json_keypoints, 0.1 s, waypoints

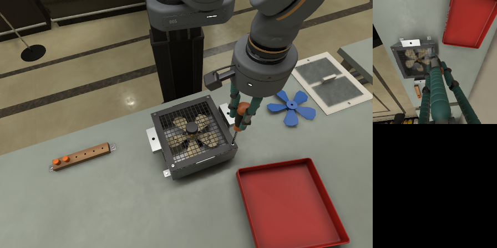R 559 93 253, 0 0 -100, 63 77 0, 31. Base. Camera 807 -63 687, -50 4 -86, 15 99 -4
{"arm": {"points": [559.1, 93.3, 373.0, 542.9, 73.5, 253.1, 575.1, 112.8, 253.0]}, "base": [0.0, 0.0, 0.000]}

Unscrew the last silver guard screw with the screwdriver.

{"arm": {"points": [559.1, 93.3, 375.0, 541.5, 82.0, 255.1, 576.5, 104.4, 255.0]}, "base": [0.0, 0.3, 0.000]}
